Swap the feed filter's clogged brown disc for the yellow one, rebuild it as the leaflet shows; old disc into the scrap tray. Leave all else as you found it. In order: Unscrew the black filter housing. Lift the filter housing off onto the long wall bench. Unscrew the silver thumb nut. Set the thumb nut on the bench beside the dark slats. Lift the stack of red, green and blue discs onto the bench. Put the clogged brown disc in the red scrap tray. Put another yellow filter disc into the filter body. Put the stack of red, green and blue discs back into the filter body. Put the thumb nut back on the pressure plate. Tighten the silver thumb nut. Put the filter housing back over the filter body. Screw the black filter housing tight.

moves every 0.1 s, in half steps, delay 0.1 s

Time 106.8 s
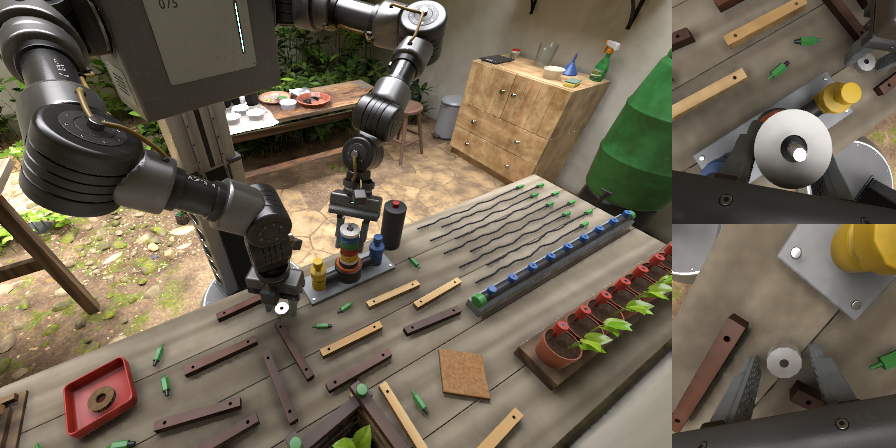C542 R470655348500600500598500480048e428546328 L508631373488590459404500529041e548536445

hold
R500498500500500500493
hold
R500500500500500500493
hold
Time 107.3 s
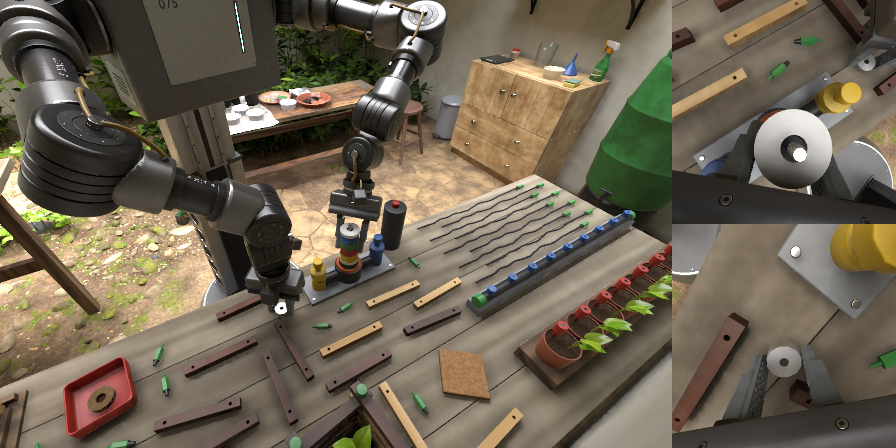C542 R470655348500600500598500480032e427546328 L508631373488590459404500529041e548536445

R500500502500500500493
hold
R502500500500500500493
R502500500500500500504
hold
R500500502
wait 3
L501500502500500500518
hold
hold
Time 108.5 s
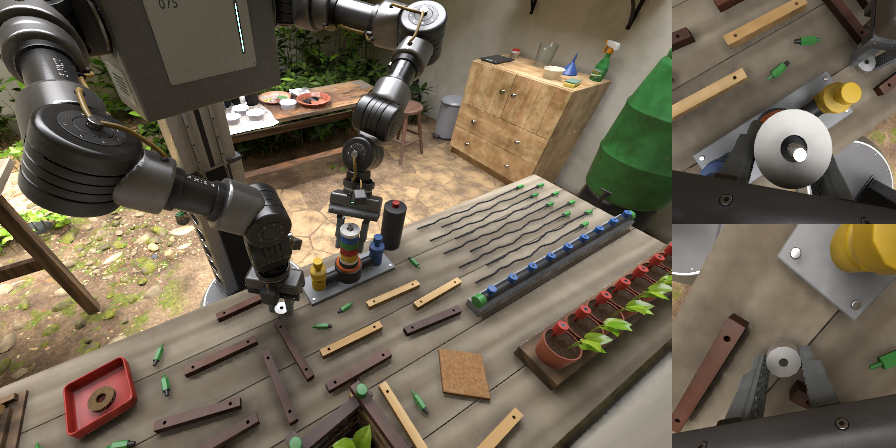C542 R470655348500600500598500480031e427546328 L508631373488590459404500529041e548536445

hold
R500492500 L499490504
R500474500 L502476511
R500448500 L506456520
R500422500 L508436528
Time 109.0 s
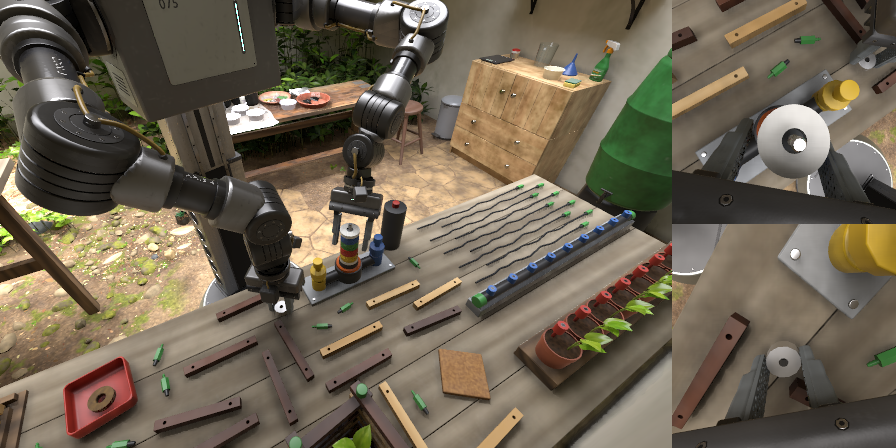C542 R470653348500600500598500480031e427544327 L509629375488591459404500529059e549534447

R501404502 L511424533
R501394502 L510420535e517434531
R511394507500496502500 L523432540506492499530
R525398514500490502500 L550452549513478497500
R548412532500482500500 L577474557519464496500
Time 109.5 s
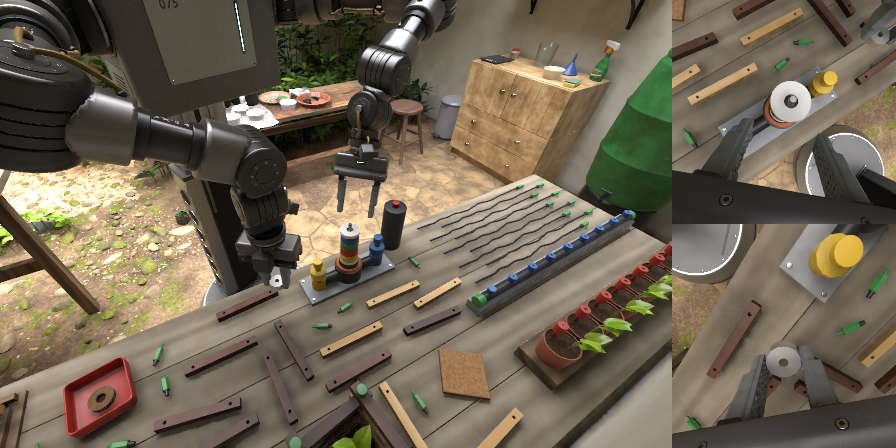C542 R471628349500600500598500482031e425527323 L512610384489591460404500527059e554519455

R573430548500472500500 L598496564527452498500
R590448556500466502500 L610506567533444499500
R599464560500462502500 L611510569534442502500e504480517
R599472562500462500500 L603508567532446505500e504486517
R591474560500464498500 L593506561527450506500
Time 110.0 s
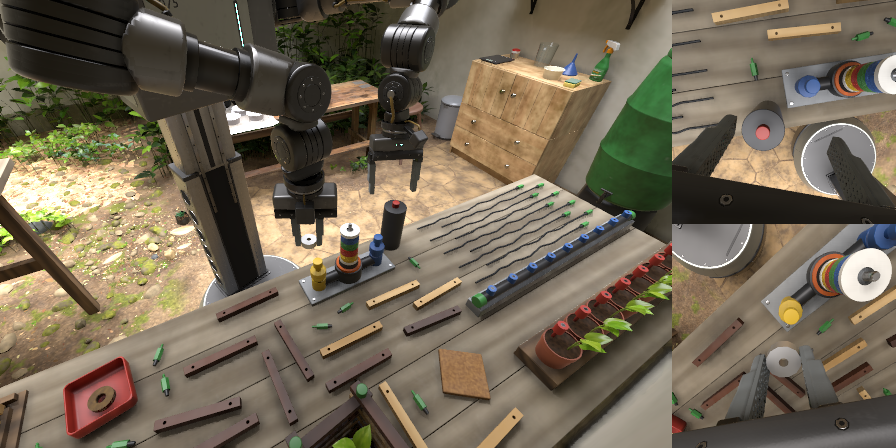C542 R490611361499600500600501508031e441515336 L537608401502598482401499483089e556511463

R577480549500470498500 L571504547521460505500
R555490536500478498500 L546504531516474504500
R534502522500486498500 L527502517510486502500
R515514508 L509500504504494501500
R504516501500498500500 L500500500
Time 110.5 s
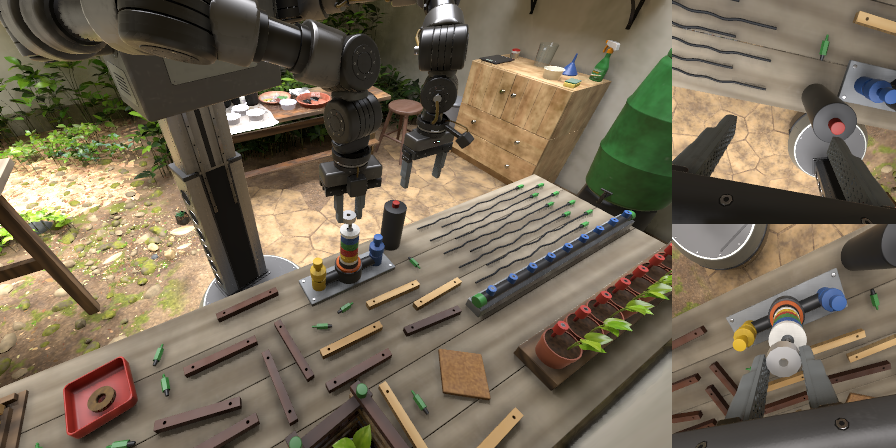C542 R508607373500600500595500532031e455513354 L554609412500600500412500453089e557511466

L498500500
hold
hold
R498500500
R498502500
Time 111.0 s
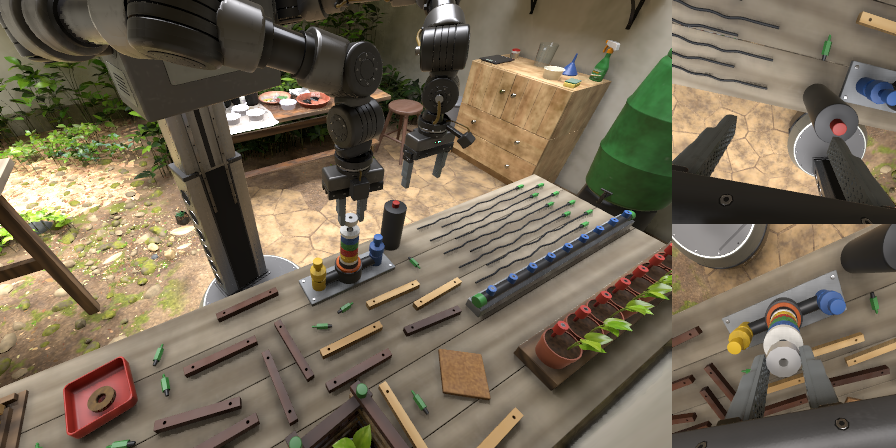C542 R509609374500600500594500533031e456514355 L554609412500600500412500453089e557511466

R498504500
R500506500
R500508500
R500508502
R500510500
